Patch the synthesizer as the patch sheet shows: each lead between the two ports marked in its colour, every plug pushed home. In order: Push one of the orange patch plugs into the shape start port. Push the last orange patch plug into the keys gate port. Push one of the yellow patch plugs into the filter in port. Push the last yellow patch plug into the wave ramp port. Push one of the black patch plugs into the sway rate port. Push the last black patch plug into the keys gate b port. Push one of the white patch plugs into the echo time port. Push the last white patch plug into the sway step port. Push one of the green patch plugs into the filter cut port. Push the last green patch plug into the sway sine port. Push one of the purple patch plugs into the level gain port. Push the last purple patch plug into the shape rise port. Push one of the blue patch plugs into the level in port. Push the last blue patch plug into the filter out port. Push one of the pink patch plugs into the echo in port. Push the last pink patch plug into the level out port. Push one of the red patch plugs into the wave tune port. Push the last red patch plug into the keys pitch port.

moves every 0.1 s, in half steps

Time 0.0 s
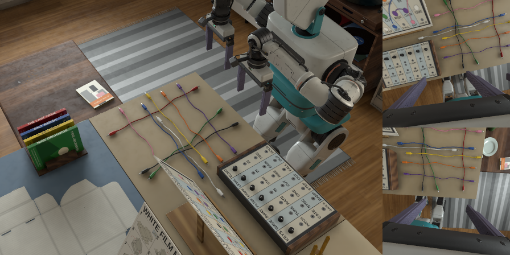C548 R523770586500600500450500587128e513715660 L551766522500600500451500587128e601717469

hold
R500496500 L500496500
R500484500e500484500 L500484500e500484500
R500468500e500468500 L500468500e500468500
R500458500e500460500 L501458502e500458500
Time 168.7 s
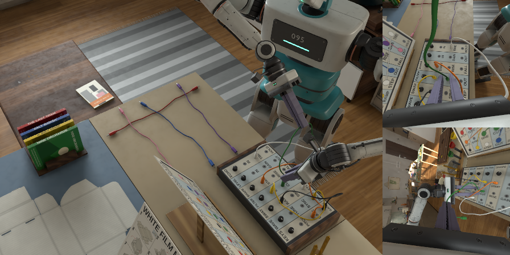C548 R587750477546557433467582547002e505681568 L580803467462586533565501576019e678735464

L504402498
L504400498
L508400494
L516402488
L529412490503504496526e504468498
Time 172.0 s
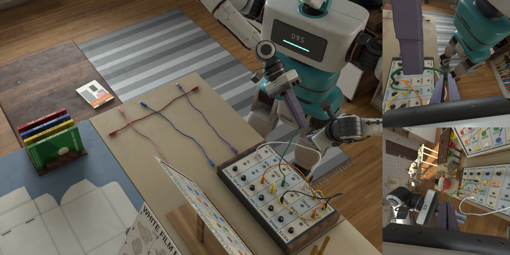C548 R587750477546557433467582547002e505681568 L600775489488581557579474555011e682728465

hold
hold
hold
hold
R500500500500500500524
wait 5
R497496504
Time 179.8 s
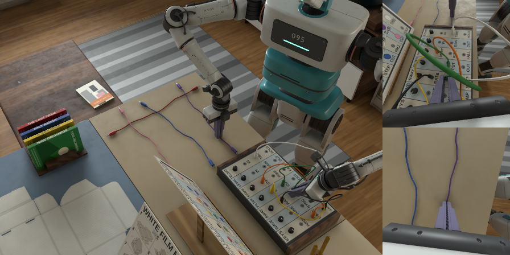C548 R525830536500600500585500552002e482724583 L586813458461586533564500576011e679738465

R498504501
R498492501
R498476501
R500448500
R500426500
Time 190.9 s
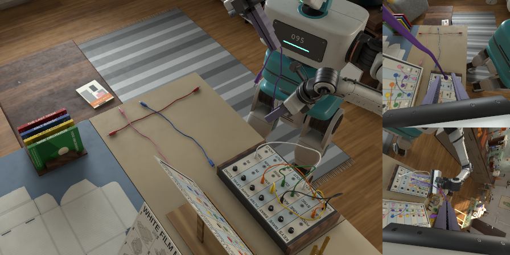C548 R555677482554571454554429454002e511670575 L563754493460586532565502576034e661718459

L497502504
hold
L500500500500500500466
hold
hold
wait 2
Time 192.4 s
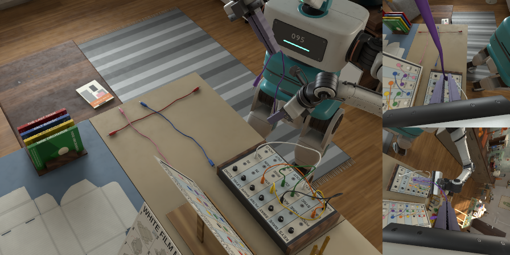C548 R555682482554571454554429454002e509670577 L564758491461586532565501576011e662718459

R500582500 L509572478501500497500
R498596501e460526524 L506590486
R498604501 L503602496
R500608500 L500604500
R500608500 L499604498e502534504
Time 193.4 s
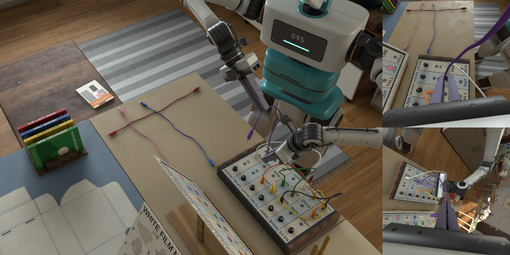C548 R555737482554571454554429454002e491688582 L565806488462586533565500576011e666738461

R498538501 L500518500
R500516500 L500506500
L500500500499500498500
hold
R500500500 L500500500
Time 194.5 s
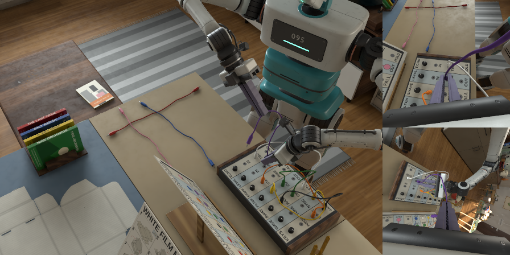C548 R555740481554571454554429454002e490690582 L565809488462587532565500576011e665740461

L500514500
L500514500
L500510500
L502508499
hold
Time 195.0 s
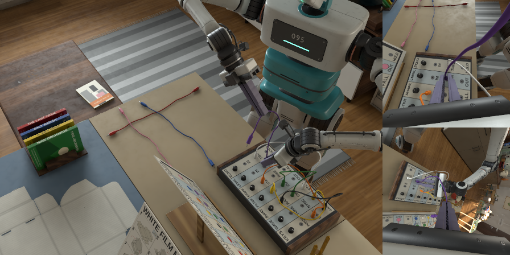C548 R555740482554571454554429454002e490690582 L565811488462587532565500576011e665741462

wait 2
L502508499
L502512499
L502520499
L502522499
L502524499
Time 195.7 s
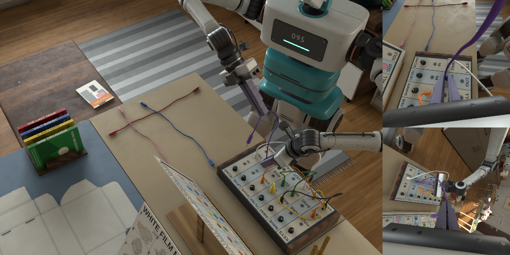C548 R555740482554571454554429454002e490690582 L565812488462586533565500576011e665742462

L502524499
hold
hold
L502510499
L502504499
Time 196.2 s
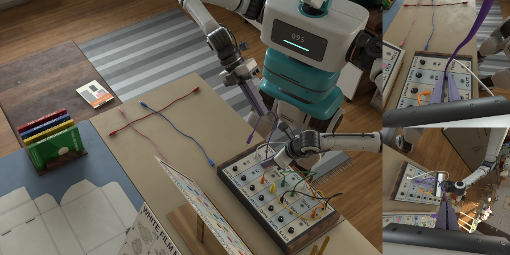C548 R555740482554571454554429454002e490690582 L565813488462586533565500576011e665742462

L502502499
hold
hold
L502502499500500500510
L502502499500500500508
hold
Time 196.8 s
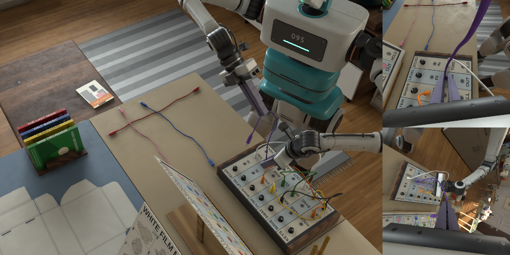C548 R555740482554571454554429454002e490690582 L565813488461586533565500576011e665742462

hold
hold
hold
L500492500e498486496
L504480498e503482496
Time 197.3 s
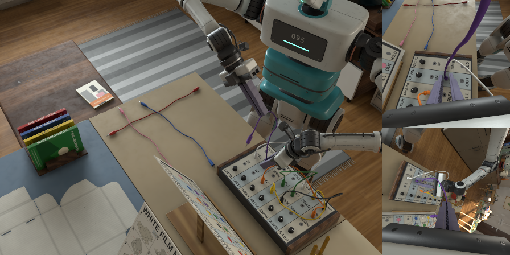C548 R555740481554571454554429454002e490690582 L565812488462587532565500576019e665741462

L506460495
L509434491
L507412492
L504402498
L502396499
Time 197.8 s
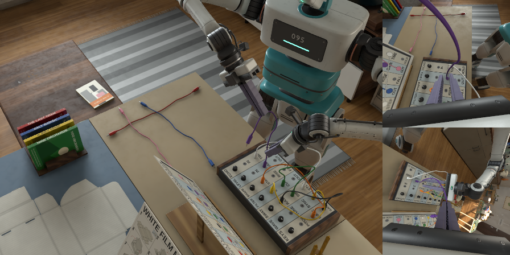C548 R555740481554571454554429454002e490690582 L567790487462587532565500576019e668733461

L505396496
L511398490e508456498
L519400484e511456499
L513404476495500504526e512466503
L498414468486500511500e508470503
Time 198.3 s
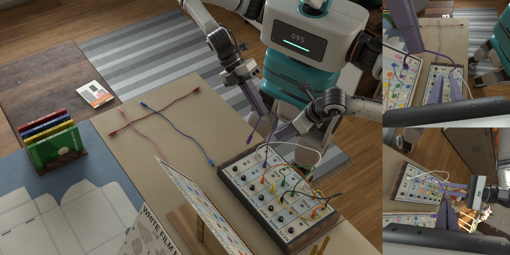C548 R555740481554571454554429454002e490690582 L570762482459586529564505577021e670722461

L483430464477500518500e508478503
L469450464474500524500e511484504
L464464466472502525500
R500500500 L462470467472502525500
L464472471474500524500
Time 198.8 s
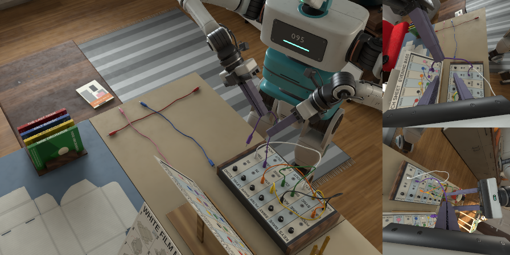C548 R555740482554571454554429454002e490690582 L561750472441580508560537570045e672718462

L466472472475500521500
L472478478479500517500
L482486486486500513500
L490492494493500508500
hold
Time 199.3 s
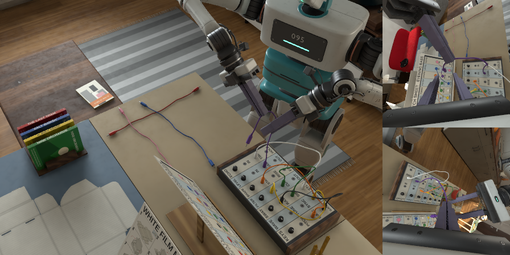C548 R555740482554571454554429454002e490690582 L556746468432573497555554564045e673719462

hold
hold
L495504498
L489510496502500499500
L478518495504500498500
L470526497505500497489
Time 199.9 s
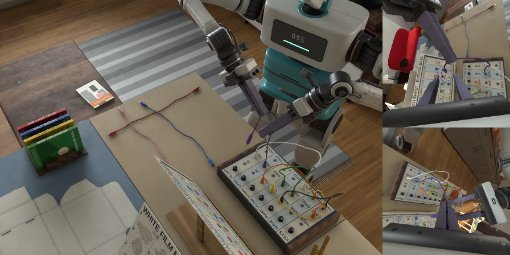C548 R555740482554571454554429454002e490690582 L553748467432573498555553565045e670720461

L462528500505500496500
L462526503
L467522505502500499500
L476516505
L485508505
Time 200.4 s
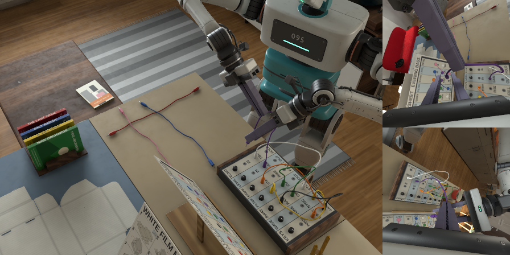C548 R555740482554571454554429454002e490690582 L544754468434575501557549566034e661722459

L491504504
hold
hold
L500500500500500500466
hold
hold
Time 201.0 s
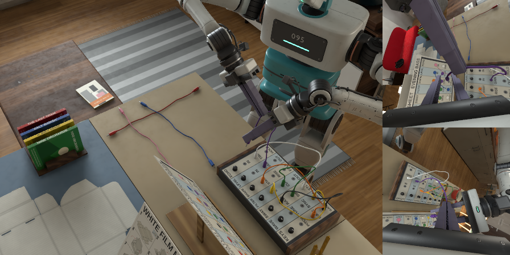C548 R555740482554571454554429454002e490690582 L543755469434575501556550566028e660722459

hold
hold
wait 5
R500500500500500500524
hold
hold
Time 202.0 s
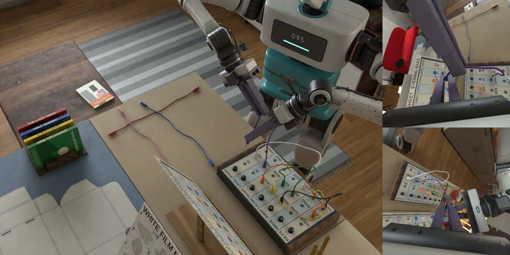C548 R555740482554571454554429454024e490690582 L543755469434575501556550566011e660722459

hold
hold
hold
R497494504
R492484506
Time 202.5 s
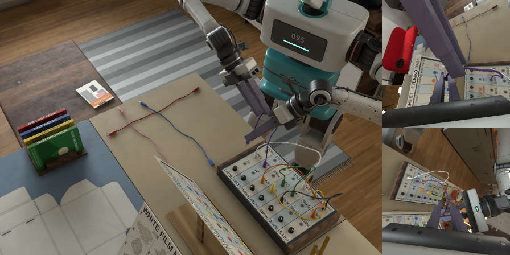C548 R554739482554571454554429454026e490690582 L543755469434575501556550566011e660722459

R481468516 L505500502502500499500
R468448526501498502500 L513502505505500496500
R458454538501490506500 L527504509511500490500
R453482545500480513500e493498528 L544504512517498485500e517488503
R452514543501472520500 L557506517523498480500
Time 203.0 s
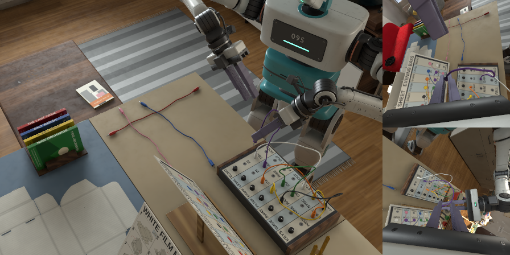C548 R544731491553575460564434461026e488689590 L550756471440580508559538571011e663721459

R458534538502470521500 L566506521527500478500
R464546531503470521500 L571506523529500477500
R466550530503470521500 L571510523528500475500
R467548532502470521500 L563528520524500477500
R465548533502470521500 L553556517522500481500
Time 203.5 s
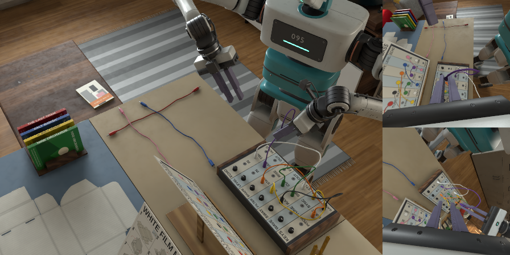C548 R534744501546585476584449482026e486693590 L569761477458586528564506577011e669721461

R464550531502470521500 L535582512515500486500e518528505
R463552529501470520500 L516598506e513530505
R464554531503470521491 L503602501e511530504
R463556534503470521500 L500604500
R464556531502470521500e496508502 L499602498
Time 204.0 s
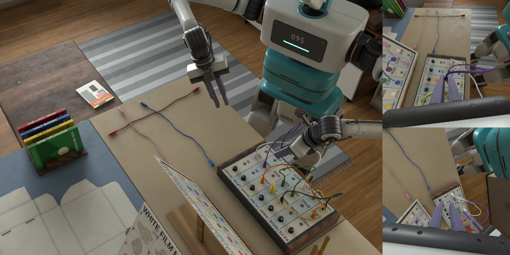C548 R523759509534594489594467508017e485696590 L572788478462586533564499577011e673730462

R463558529502470521500e495504504 L499598498
R463562529501470520500e495510503 L500584500
R461566530501470520500 L500562500
R461568530502470521500 L500540500
R461574530502470521500 L500522500500500500500
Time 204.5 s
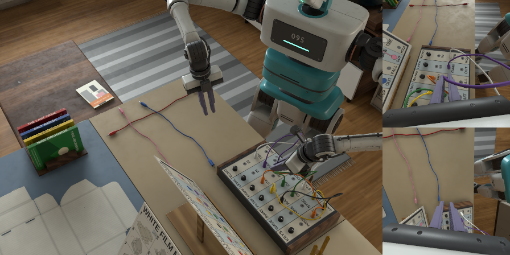C548 R514775517518598497593484533017e483700592 L572806478462586533564499577011e672737463

R464582526502472521500 L500510500
R467590523501474520500 L500504500
R470596521501478515500e495526494
R477600518501482511500
R486598511500488509500
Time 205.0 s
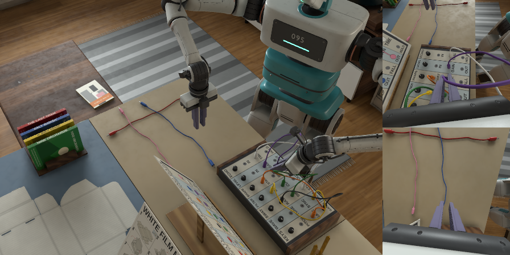C548 R505804524502600500583498555017e481708590 L572807478462586533564499577011e672738463

R492592506500494504500
R495572503499498503500
R498546501
R500524500
R500510500
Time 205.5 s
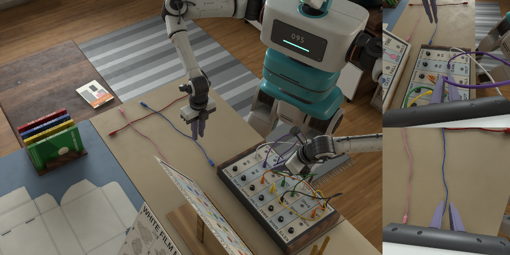C548 R504818524500600500583500556017e481716587 L572807478462586533564499577011e672738463

hold
hold
L500502500
L500506500
L500510500
L500512500
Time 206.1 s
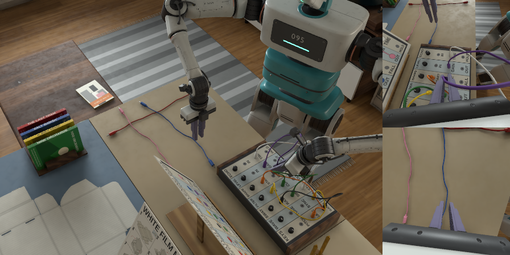C548 R504818524500600500583500556017e481716587 L572809478462586533564499577011e672738463

L500514500
L500514500
L499510498
L501508497
hold
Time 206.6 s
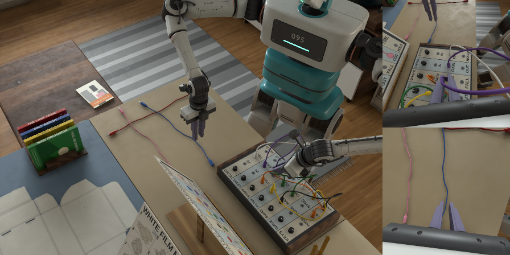C548 R504818524500600500583500556017e481716587 L572811478461586533564499577011e672740463

hold
L502508499
R500502500 L502512499
R501510497 L502518499
R503520496 L502522499
R502534495 L502524499
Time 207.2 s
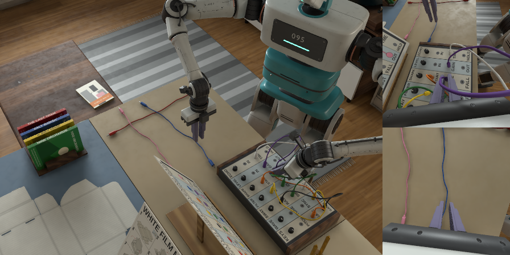C548 R504820524500600500583500556017e481717586 L572812478461586533564499577011e672740463

R501546493500502500500e507518477 L502524499
R502542495e505518482
R501532497e504514489
R499522498e502510495 L502510499e497502499
R499510498 L502502499
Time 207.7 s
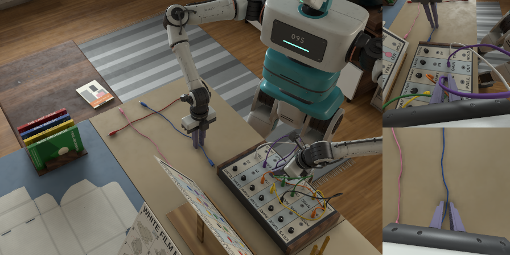C548 R505830523500600500583500556017e482722582 L572813478461586533564499577011e671741463

R499504498
R500504500
hold
R500504500500500500483
hold
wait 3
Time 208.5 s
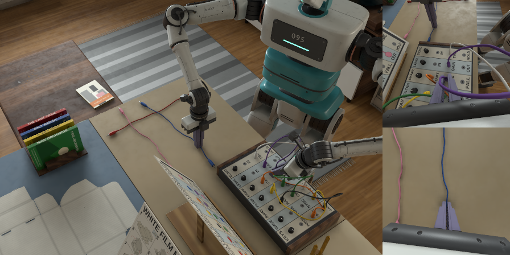C548 R505830523500600500583500556003e482722582 L572813478461586533564499577011e671740463

hold
R500498500
R500486500
R500462500
R500434500
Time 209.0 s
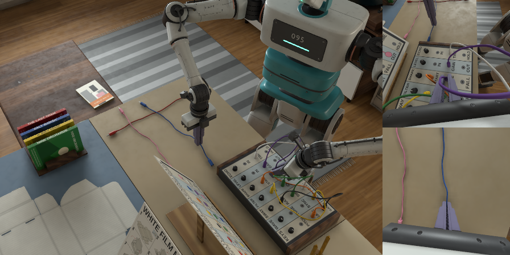C548 R505826523500600500583500556003e482720583 L572813478461586533564499577011e671740463

R500416500500498500500
R500406500498494501500
R500400500496488500500
R500398500492484502500e499452543
R498400501487478502500e501456548
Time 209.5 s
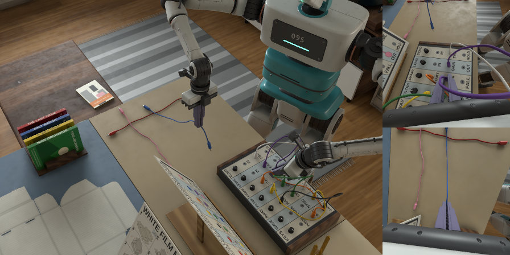C548 R504797523499600493577505564003e481707593 L572813478461586533564499577011e671740463

R497404499486472503500
R497408499486470503500
R499412498484470503500
R500416500484470503500
R498416501483470502500
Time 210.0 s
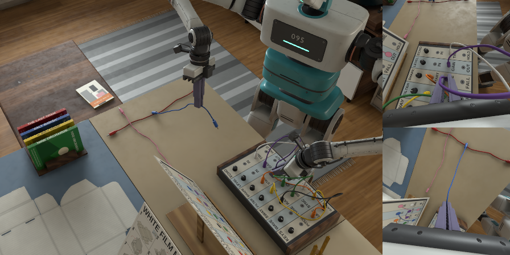C548 R504772523500597477555519581003e481701608 L572813478461586533564499577011e671741463

R498416501483470502500e504490549
R500416500484468503500e506488544
R500416500484468503500
R500414500484470503500
R500414500482470504500
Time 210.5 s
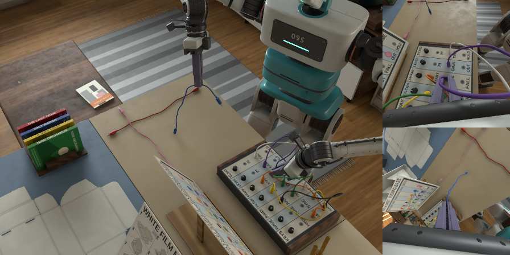C548 R504747523506592461528535589003e482700620 L572813478461586533564499577011e671740463

R500414500482470504500
R501418502484470503500
R501426502486472503500e506492513
R500440500487478502500e505490506
R502460499492486502500
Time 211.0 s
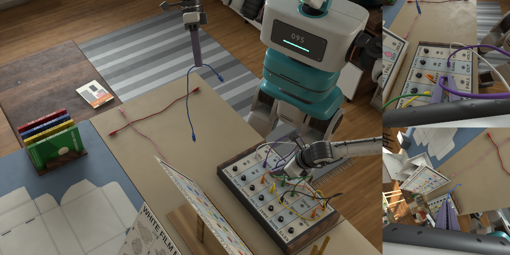C548 R504727524515586451504549587003e483699625 L572813478461586533564499577011e671740463

R502480499496494500500
hold
R500498500500500500500
R500500500
hold
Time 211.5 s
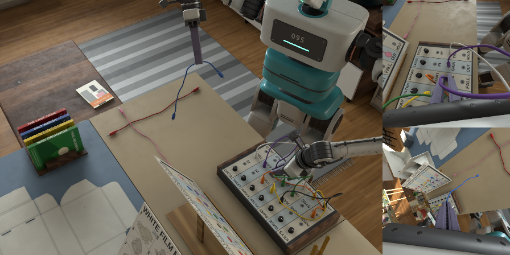C548 R504726524516586451503550587003e483699625 L572813478461586533564499577011e671740463

hold
hold
hold
hold
hold
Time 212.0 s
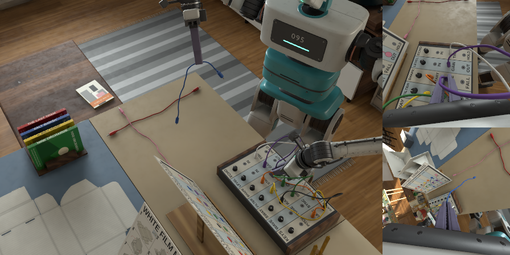C548 R504726524516586451503550587003e483699625 L572813478461586533564499577011e671740463

hold
hold
hold
hold
hold
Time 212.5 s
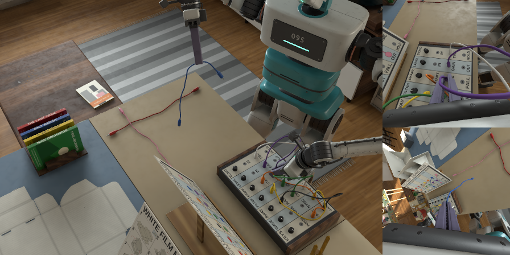C548 R504726524516586451503550587003e483699625 L572813478461586533564499577011e671740463

hold
hold
hold
hold
hold
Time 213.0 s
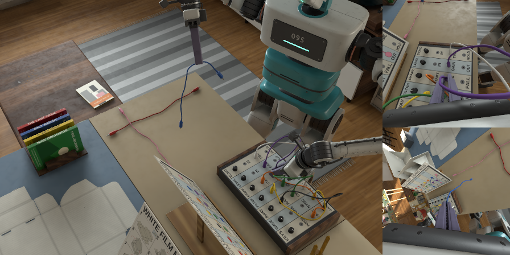C548 R504726524516586451503550587003e483699625 L572813478461586533564499577011e671740463

hold
hold
hold
hold
hold
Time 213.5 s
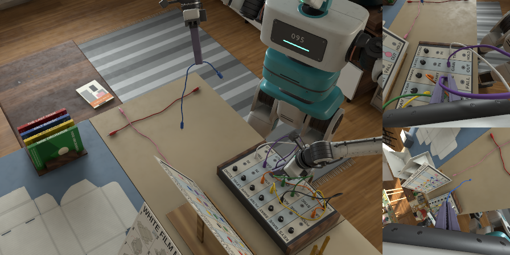C548 R504726524516586451503550587003e483699625 L572813478461586533564499577011e671740463

hold
hold
hold
hold
hold
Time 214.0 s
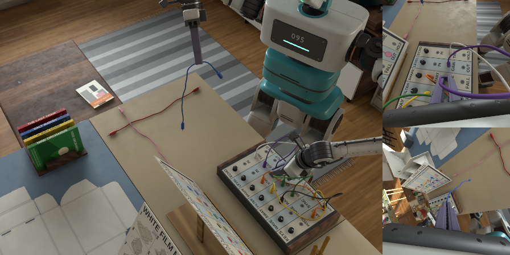C548 R504726524516586451503550587003e483699625 L572813478461586533564499577011e671740463

hold
hold
hold
hold
hold
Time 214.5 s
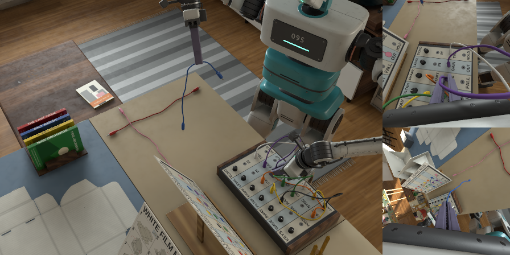C548 R504726524516586451503550587003e483699625 L572813478461586533564499577011e671740463

hold
L502502499500500500510
L502502499500500500508
hold
hold
L499496498
